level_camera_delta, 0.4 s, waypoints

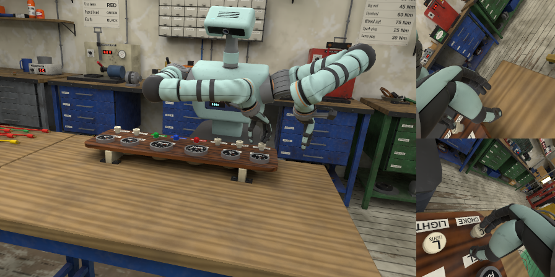R 192 291 926, 0 100 1, 91 0 42, 36, tips 13 15 104, 20 63 105, 5 64 105. L 326 270 839, 0 100 0, -43 0 -90, 36, tips 13 -15 104, 19 -64 105, 5 -64 105. Base. Camera 390, 2 30 95, 100 -6 0

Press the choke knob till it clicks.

R501518498499500500501t500500500i500500500 L500500501500500500500t500500500i500500500m500500500 B500500500
